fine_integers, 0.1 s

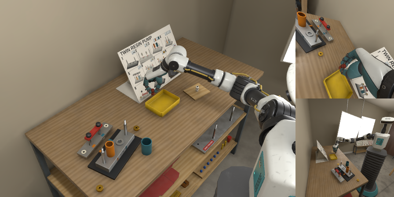R 481 -555 177, 0 0 -100, 99 11 0, 10, tips 15 34 124, 24 60 126, 6 59 125, -10 42 58, -21 41 52. Base. Camera 259 480 1061, 17 -73 -66, -97 -23 0
48121,-55488,17661,-20898,-23436,-38,995,1469,3430,12404,2405,5960,12554,582,5889,12533,-979,4249,5760,-2131,4127,5214,0,0,0

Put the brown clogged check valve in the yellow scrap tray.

45908,-60719,16771,-20992,-23349,-34,0,1562,4115,12222,2309,5571,12401,571,5695,12441,-988,4266,5747,-2097,4124,5202,6,0,1
